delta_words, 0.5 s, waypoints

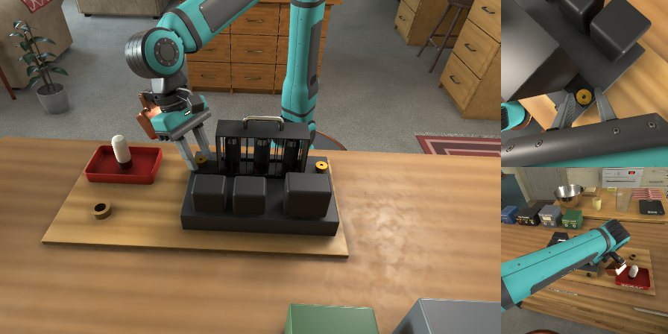R -98 467 534, 31 92 -22, -58 0 -81, 35. Base. Camera 547, 1 68 74, 100 -2 0

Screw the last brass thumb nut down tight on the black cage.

R down 1 near 5 ccw 75 tipright 1 B500500500
